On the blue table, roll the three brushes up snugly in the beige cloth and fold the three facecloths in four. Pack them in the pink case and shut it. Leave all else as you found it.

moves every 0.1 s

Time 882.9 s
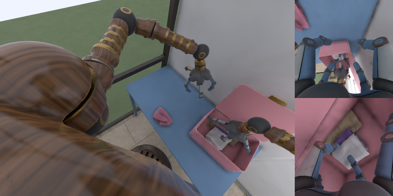C558 R641692294510599509423513437043t500469679i646500657m500531679r355500658e665576200 L593651362530593479520516597109t500564679i564500679m500436679r436500679e472553387 E535558

R489470491498500502500
R488471490498500502500
R489470491
R489470491498500502500
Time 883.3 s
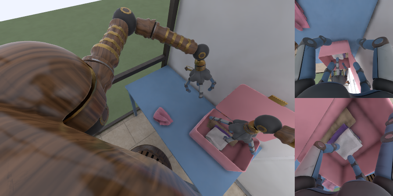C558 R636680290508599507423510437043t500469679i646500657m500531679r355500658e666568196 L593651362530593479520516597109t500564679i564500679m500436679r436500679e472553387 E535558

R489470491498500502500
R489473492498500502500
R493483495
hold
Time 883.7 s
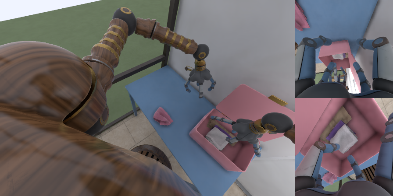C558 R633671287506600505423507437043t500469679i646500657m500531679r355500658e666561194 L593651362530593479520516597109t500564679i564500679m500436679r436500679e473553387 E535558

R498498500
hold
hold
hold
R491496504500498500500t500495500m500506500 L485502512500500501500e493502501
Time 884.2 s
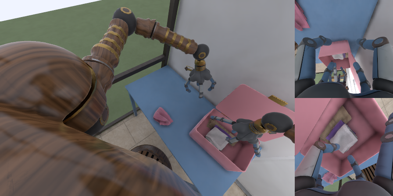C558 R633671287505600505423507437043t500469679i646500657m500531679r355500658e666561194 L593651362530593479520516597109t500564679i564500679m500436679r436500679e472553387 E535558

R483493509500497500500 L472506524500500502500e483503502
R479492512499496500500 L466508530500500502500e476509503
R479492511499496500500 L466508529500501503500e479509502
R480493511500496500500 L467507528501501503500e481507502
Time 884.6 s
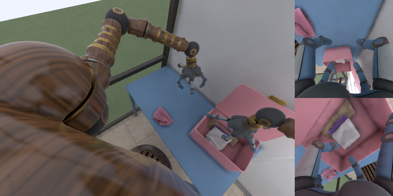C558 R626668292505600504426507433054t500464679i646500657m500537679r355500658e667560202 L581654374527594479520516597109t500564679i564500679m500436679r436500679e463553387 E535558

R480494509500496500500 L469508527501501503500e482509501
R481492510499496500500 L469506528501501503500e482506500
R481494510499496501500e499503523 L468509527e484509500
R481492511500496501500 L469507528500500503500e485509500
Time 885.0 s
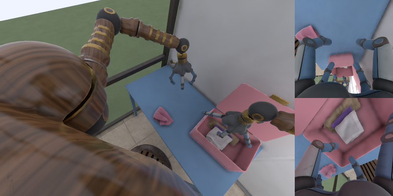C558 R618665297504600504431506428054t500464679i646500657m500537679r355500658e667560210 L567658386523595479521516596109t500564679i564500679m500436679r436500679e452554388 E535558

R478493512500496500500 L468508527501500503500e488509500
R473497515499495500500 L466512522501501503500e485509499
R468498521499493501500 L465512520501501502500e485508499
R466499523499492501500 L464514519502501502500e482507498
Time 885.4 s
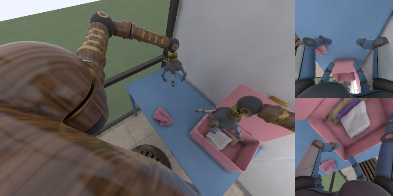C558 R606665304503600503437504423054t500464679i646500657m500537679r355500658e665562224 L552664397519596480521516596109t500564679i564500679m500436679r436500679e444557387 E535558

R466499523499492501500 L464514518502501502500e484507498
R465500523499492501500 L464514517501501503500
R466500522499493501500 L465513518501501503500
R466499522500493501500 L465513518502501502500e488510498
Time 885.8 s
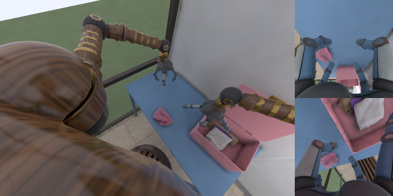C558 R591666314502600501446502416054t500464679i646500657m500537679r355500658e661564243 L537671406515597481522515596109t500564679i564500679m500436679r436500679e435560386 E535558

R467499522500492501500 L465514517502501502500e487507497
R467500522499492501500 L465513517502501503500e488510497
R466502522499492502500 L469512515e492511498
R466508519499491503500 L481507509
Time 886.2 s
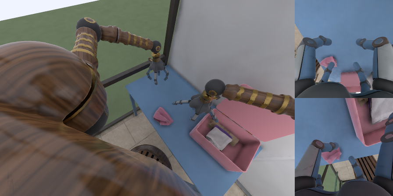C558 R577666325500600499457499410054t500464679i646500657m500537679r355500658e653567260 L522678414512598483523514596109t500564679i564500679m500436679r436500679e428562384 E535558

R467514516500489503500
R466518513499488504500
R466518513499488504500
R466518514499489504500
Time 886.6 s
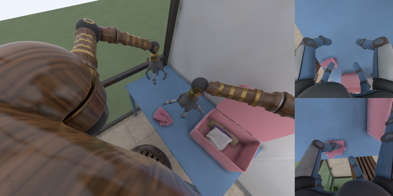C558 R561674332496600496474495404054t500464679i646500657m500537679r355500658e644574273 L520678414512598483523514596109t500564679i564500679m500436679r436500679e428562384 E535558

R466519514499489504500
R469522513499488504500
R472526511498487504500
R475529509498487505500
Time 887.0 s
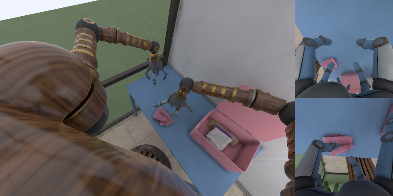C558 R547685338491599491493491401054t500464679i646500657m500537679r355500658e633582283 L521679414512598483523514596109t500564679i564500679m500436679r436500679e428562383 E535558

R479529508498487505500
R488518504499492503500
hold
hold
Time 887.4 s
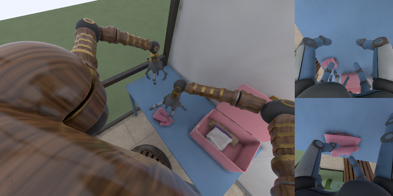C559 R541693340488598487506488401054t500464679i646500657m500537679r355500658e627589287 L521679414512598483523514596109t500564679i564500679m500436679r436500679e428562383 E535558

hold
hold
hold
hold
